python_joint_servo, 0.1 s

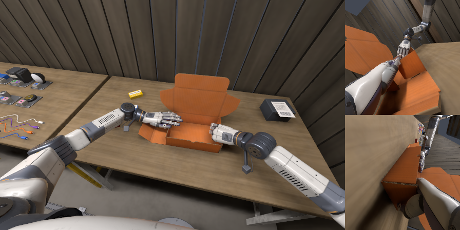R joints 26 49 -48 114 46 -37 -52, 535 -142 33, 71 -2 -71, 3 100 0, 5, tips 15 34 123, 21 55 126, 5 55 125, -12 59 120, -28 81 109. L joints 41 39 -56 70 134 -63 -92, 534 117 5, -4 -59 -81, -7 81 -59, 26, tips 47 -106 74, 26 -141 100, 4 -153 102, -18 -145 97, -40 -122 86. Torso joints 681. Base. Camera 124 13 591, 66 12 -74, 17 -99 0
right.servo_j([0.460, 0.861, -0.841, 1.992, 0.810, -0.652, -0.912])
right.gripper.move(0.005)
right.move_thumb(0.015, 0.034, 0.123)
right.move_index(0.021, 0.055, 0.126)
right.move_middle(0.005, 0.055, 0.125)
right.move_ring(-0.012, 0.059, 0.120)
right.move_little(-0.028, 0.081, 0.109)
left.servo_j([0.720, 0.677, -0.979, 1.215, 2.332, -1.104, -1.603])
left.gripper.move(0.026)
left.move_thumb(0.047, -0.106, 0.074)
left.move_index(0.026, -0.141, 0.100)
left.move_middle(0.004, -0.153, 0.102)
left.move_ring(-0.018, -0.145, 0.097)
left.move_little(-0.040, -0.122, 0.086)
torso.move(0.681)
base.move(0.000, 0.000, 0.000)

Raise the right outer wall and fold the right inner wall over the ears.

right.servo_j([0.463, 0.856, -0.842, 1.986, 0.810, -0.653, -0.914])
right.gripper.move(0.000)
right.move_thumb(0.018, 0.054, 0.116)
right.move_index(0.020, 0.041, 0.120)
right.move_middle(0.005, 0.049, 0.122)
right.move_ring(-0.012, 0.058, 0.120)
right.move_little(-0.028, 0.080, 0.109)
left.servo_j([0.726, 0.663, -0.993, 1.188, 2.321, -1.119, -1.597])
left.gripper.move(0.029)
left.move_thumb(0.049, -0.103, 0.079)
left.move_index(0.027, -0.143, 0.097)
left.move_middle(0.004, -0.153, 0.103)
left.move_little(-0.040, -0.116, 0.092)
